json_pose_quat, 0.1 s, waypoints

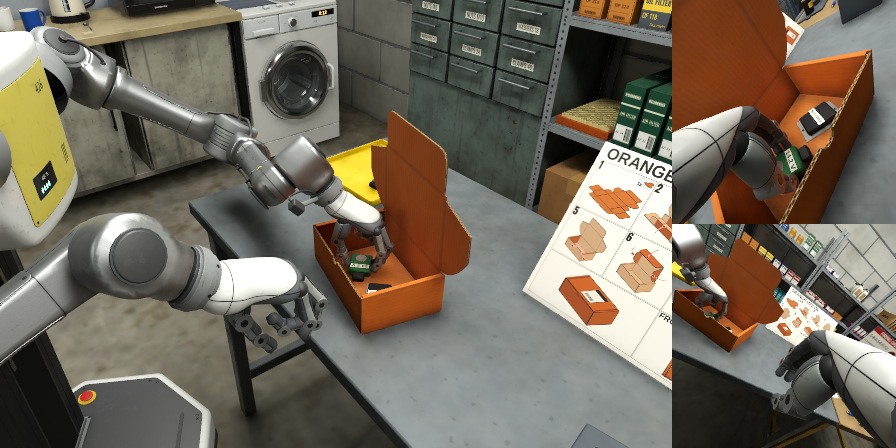R 505 -396 202, 19 6 -98, 93 31 20, 26, tips 15 30 134, 25 71 136, 7 72 135, -11 44 72. L 653 -42 26, 0 1 -100, -96 27 0, 38, tips 14 -23 134, 26 -77 135, 7 -77 135, -11 -46 60. Base. Camera 523 -871 667, 8 83 -55, 99 -12 -3
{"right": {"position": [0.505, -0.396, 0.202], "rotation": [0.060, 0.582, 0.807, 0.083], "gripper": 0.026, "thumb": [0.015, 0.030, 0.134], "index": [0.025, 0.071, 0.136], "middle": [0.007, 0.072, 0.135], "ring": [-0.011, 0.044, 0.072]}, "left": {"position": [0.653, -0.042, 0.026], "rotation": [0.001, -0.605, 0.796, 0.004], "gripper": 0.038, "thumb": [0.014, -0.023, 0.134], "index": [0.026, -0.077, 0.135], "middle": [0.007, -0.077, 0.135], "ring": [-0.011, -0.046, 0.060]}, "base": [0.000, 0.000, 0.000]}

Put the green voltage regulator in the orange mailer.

{"right": {"position": [0.505, -0.395, 0.202], "gripper": 0.027, "thumb": [0.015, 0.029, 0.134]}, "left": {"position": [0.652, -0.042, 0.023], "rotation": [0.002, -0.605, 0.796, 0.003], "gripper": 0.023, "thumb": [0.017, -0.054, 0.125], "index": [0.024, -0.061, 0.131], "middle": [0.007, -0.063, 0.130], "ring": [-0.011, -0.046, 0.061]}}
